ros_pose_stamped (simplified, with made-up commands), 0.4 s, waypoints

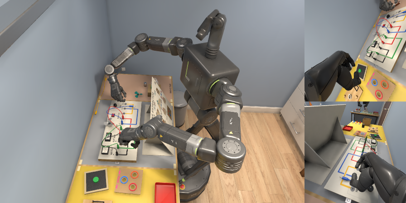R 393 -258 109, -48 19 -85, 38 93 0, 8, tips 18 30 106, 18 63 108, 6 44 74, -10 40 66, -21 39 60. L 487 195 250, 19 8 -98, -65 76 -6, 9, tips 18 -30 106, 18 -64 108, 6 -44 74, -10 -40 66, -21 -39 59. Base. Camera 599 761 1118, -26 -66 -70, -94 33 4
right_pose: {position: {x: 0.3929, y: -0.2581, z: 0.1093}, orientation: {x: -0.185, y: -0.945, z: -0.050, w: 0.267}}
right_gripper: {position: 0.0080}
right_thumb: {thumb_x: 0.0175, thumb_y: 0.0305, thumb_z: 0.1061}
right_index: {index_x: 0.0179, index_y: 0.0634, index_z: 0.1077}
right_middle: {middle_x: 0.0061, middle_y: 0.0435, middle_z: 0.0741}
right_ring: {ring_x: -0.0100, ring_y: 0.0405, ring_z: 0.0664}
right_little: {little_x: -0.0213, little_y: 0.0394, little_z: 0.0596}
left_pose: {position: {x: 0.4865, y: 0.1946, z: 0.2503}, orientation: {x: -0.347, y: 0.932, z: 0.004, w: 0.102}}
left_gripper: {position: 0.0092}
left_thumb: {thumb_x: 0.0178, thumb_y: -0.0298, thumb_z: 0.1060}
left_index: {index_x: 0.0176, index_y: -0.0644, index_z: 0.1076}
left_middle: {middle_x: 0.0061, middle_y: -0.0435, middle_z: 0.0744}
left_ring: {ring_x: -0.0098, ring_y: -0.0401, ring_z: 0.0660}
left_little: {little_x: -0.0214, little_y: -0.0390, little_z: 0.0595}
base: {forward: 0.0000, left: 0.0000, turn_left: 0.000}

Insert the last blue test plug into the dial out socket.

right_pose: {position: {x: 0.3766, y: -0.2668, z: 0.0656}, orientation: {x: -0.070, y: -0.957, z: -0.019, w: 0.281}}
right_gripper: {position: 0.0083}
right_thumb: {thumb_x: 0.0175, thumb_y: 0.0304, thumb_z: 0.1061}
right_index: {index_x: 0.0177, index_y: 0.0637, index_z: 0.1078}
right_ring: {ring_x: -0.0100, ring_y: 0.0406, ring_z: 0.0665}
right_little: {little_x: -0.0211, little_y: 0.0391, little_z: 0.0595}
left_pose: {position: {x: 0.4863, y: 0.1947, z: 0.2504}, orientation: {x: -0.347, y: 0.932, z: 0.004, w: 0.102}}
left_gripper: {position: 0.0093}
left_thumb: {thumb_x: 0.0178, thumb_y: -0.0283, thumb_z: 0.1071}
left_index: {index_x: 0.0174, index_y: -0.0643, index_z: 0.1076}
left_middle: {middle_x: 0.0060, middle_y: -0.0435, middle_z: 0.0752}
left_ring: {ring_x: -0.0098, ring_y: -0.0397, ring_z: 0.0659}
left_little: {little_x: -0.0212, little_y: -0.0390, little_z: 0.0595}
base: {forward: 0.0000, left: -0.0002, turn_left: 0.001}
